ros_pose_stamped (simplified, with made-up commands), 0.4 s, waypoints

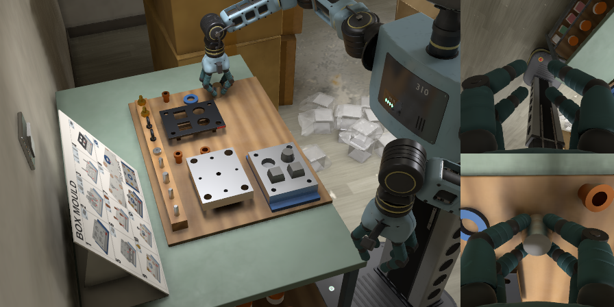R 331 -588 39, 0 0 -100, -98 18 0, 12, tips 19 -14 130, 19 14 130, -19 14 130, -19 -14 130. L 422 277 247, -1 0 -100, 39 -92 -1, 22, tips 19 19 131, 19 -19 131, -19 -19 131, -19 18 131. Base. Camera 905 668 1037, -32 -66 -68, -88 47 -4
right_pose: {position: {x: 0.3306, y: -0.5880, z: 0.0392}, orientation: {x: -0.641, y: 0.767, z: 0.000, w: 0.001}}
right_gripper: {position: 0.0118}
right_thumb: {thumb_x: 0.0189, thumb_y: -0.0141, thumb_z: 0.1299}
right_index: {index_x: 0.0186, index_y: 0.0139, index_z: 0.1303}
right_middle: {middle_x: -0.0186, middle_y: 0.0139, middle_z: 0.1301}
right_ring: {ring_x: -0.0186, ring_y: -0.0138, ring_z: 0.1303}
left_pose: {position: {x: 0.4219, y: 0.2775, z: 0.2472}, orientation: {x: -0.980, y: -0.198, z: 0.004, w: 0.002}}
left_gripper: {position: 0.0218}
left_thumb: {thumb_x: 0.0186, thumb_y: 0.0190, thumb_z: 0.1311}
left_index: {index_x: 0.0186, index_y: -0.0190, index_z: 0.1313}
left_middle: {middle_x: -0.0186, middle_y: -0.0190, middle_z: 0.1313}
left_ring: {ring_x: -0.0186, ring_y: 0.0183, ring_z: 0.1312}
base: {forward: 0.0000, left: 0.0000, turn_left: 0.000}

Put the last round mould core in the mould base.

right_pose: {position: {x: 0.3315, y: -0.5758, z: 0.0626}, orientation: {x: -0.641, y: 0.767, z: -0.001, w: 0.001}}
right_gripper: {position: 0.0005}
right_thumb: {thumb_x: 0.0181, thumb_y: -0.0055, thumb_z: 0.1263}
right_index: {index_x: 0.0186, index_y: -0.0017, index_z: 0.1231}
right_middle: {middle_x: -0.0186, middle_y: -0.0005, middle_z: 0.1235}
right_ring: {ring_x: -0.0186, ring_y: 0.0008, ring_z: 0.1237}
left_pose: {position: {x: 0.4216, y: 0.2778, z: 0.2472}, orientation: {x: -0.980, y: -0.198, z: 0.004, w: 0.001}}
left_gripper: {position: 0.0222}
left_thumb: {thumb_x: 0.0186, thumb_y: 0.0194, thumb_z: 0.1315}
left_index: {index_x: 0.0186, index_y: -0.0193, index_z: 0.1314}
left_middle: {middle_x: -0.0186, middle_y: -0.0193, middle_z: 0.1314}
left_ring: {ring_x: -0.0186, ring_y: 0.0187, ring_z: 0.1313}
base: {forward: -0.0002, left: 0.0001, turn_left: 0.000}
